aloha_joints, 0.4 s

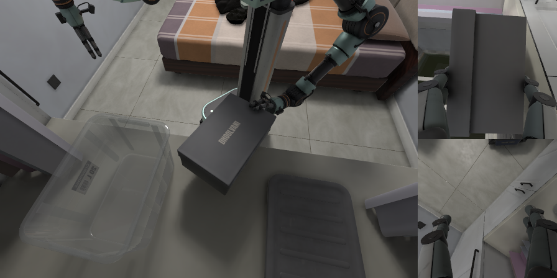R joints 58 0 58 0 -115 -90, 656 -237 274, 0 0 -100, 0 100 0, 126, tips 0 -75 146, 12 74 147, -12 74 147. L joints -57 27 100 25 50 -2, 277 356 123, 100 -7 4, 4 -1 -100, 116, tips 0 67 147, 12 -65 148, -12 -68 148. Torso joints 653. Camera 659 648 731, -27 -44 -86, -82 57 -3
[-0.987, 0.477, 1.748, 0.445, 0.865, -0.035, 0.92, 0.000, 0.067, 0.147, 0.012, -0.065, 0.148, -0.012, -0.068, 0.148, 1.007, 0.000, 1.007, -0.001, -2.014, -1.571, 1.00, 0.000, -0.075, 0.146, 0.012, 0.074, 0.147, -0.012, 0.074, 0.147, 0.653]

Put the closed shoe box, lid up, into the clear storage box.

[-0.936, 0.571, 1.834, 0.596, 1.010, -0.059, 0.80, 0.000, 0.045, 0.150, 0.012, -0.048, 0.151, -0.012, -0.054, 0.151, 1.007, 0.000, 1.007, -0.001, -2.014, -1.571, 1.00, 0.000, -0.075, 0.146, 0.012, 0.074, 0.147, -0.012, 0.074, 0.147, 0.653]
